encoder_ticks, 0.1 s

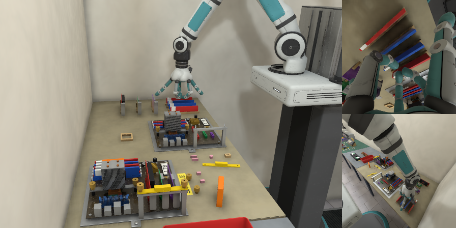R joints 27 28 119 3 33 -118, 462 -201 864, 0 3 -100, 3 100 3, 14, tips 0 -15 132, 109 -35 133, 8 12 133, -9 12 132, -111 -36 131. Torso joints 673. Base. Camera 760 1122 1332, -17 -91 -38, -98 18 1
2360,2363,3407,2078,2428,704,14,0,-15,132,109,-35,133,8,12,133,-9,12,132,-111,-36,131,673,0,0,2048

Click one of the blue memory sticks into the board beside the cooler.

2361,2367,3409,2078,2422,703,14,0,-15,132,113,-37,128,9,13,133,-9,12,133,-114,-37,128,673,0,0,2048
